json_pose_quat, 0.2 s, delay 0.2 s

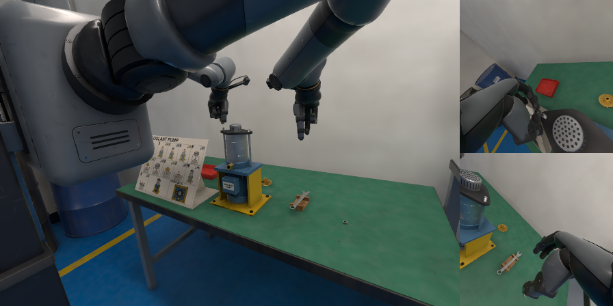R 554 -258 320, 0 0 -100, 97 26 0, 62, tips 17 8 123, 27 86 125, 6 86 125, -13 41 66. L 565 77 338, 1 0 -100, -48 -87 0, 0, tips 16 -34 108, 25 -57 109, 6 -45 63, -14 -43 56. Base. Camera -95 -498 456, 74 61 -27, 62 -78 -8
{"right": {"position": [0.554, -0.258, 0.320], "rotation": [0.001, -0.608, -0.794, 0.001], "gripper": 0.062, "thumb": [0.017, 0.008, 0.123], "index": [0.027, 0.086, 0.125], "middle": [0.006, 0.086, 0.125], "ring": [-0.013, 0.041, 0.066]}, "left": {"position": [0.565, 0.077, 0.338], "rotation": [0.000, 0.968, -0.250, 0.005], "gripper": 0.000, "thumb": [0.016, -0.034, 0.108], "index": [0.025, -0.057, 0.109], "middle": [0.006, -0.045, 0.063], "ring": [-0.014, -0.043, 0.056]}, "base": [0.000, 0.000, 0.000]}

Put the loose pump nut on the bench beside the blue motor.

{"right": {"thumb": [0.017, 0.007, 0.123], "ring": [-0.013, 0.040, 0.066]}, "left": {"position": [0.560, 0.055, 0.378], "rotation": [0.001, 0.950, -0.313, 0.001], "thumb": [0.018, -0.042, 0.104], "index": [0.024, -0.049, 0.104], "ring": [-0.013, -0.042, 0.057]}}
